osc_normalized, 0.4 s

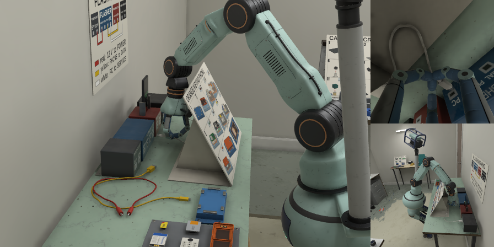R 419 -264 824, 5 8 -100, 98 21 7, 0, tips 0 -7 133, 9 3 133, -5 3 132. Base. Camera 179 1260 1472, 12 -93 -36, -99 -14 2

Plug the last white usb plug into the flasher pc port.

[0.018, -0.016, 0.013, -0.252, 0.055, -0.050, 1.00, 0.000, 0.000, 0.000, 0.000, 0.000, 0.000, 0.000, 0.000, 0.000, 0.000, 0.000, 0.000]
